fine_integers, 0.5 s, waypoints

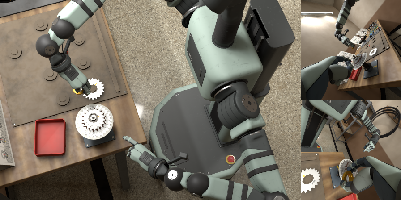R 510 -50 1035, 0 0 -100, -51 86 0, 31, tips 13 17 104, 19 59 105, 6 63 105, -8 36 47. L 406 207 998, 27 -39 -88, -50 72 -48, 0, tips 27 -65 79, 24 -93 102, 4 -34 54, -8 -32 49. Base. Camera 500 597 2453, -13 -35 -93, -95 31 1
50970,-5039,103465,8217,-30297,17,3132,1318,1693,10411,1916,5867,10451,589,6303,10527,-831,3593,4705,40647,20694,99783,-8657,27777,-7020,0,2723,-6530,7919,2426,-9281,10166,441,-3409,5381,-803,-3154,4914,0,0,0

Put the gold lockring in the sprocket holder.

51838,-17398,103480,1684,-31348,-20,1584,1328,2331,10333,1901,5817,10434,491,5633,10351,-830,3596,4698,40632,20767,99769,-8667,27776,-7018,0,2784,-6586,7960,2401,-9286,10164,438,-3411,5372,-807,-3160,4977,18,9,-1
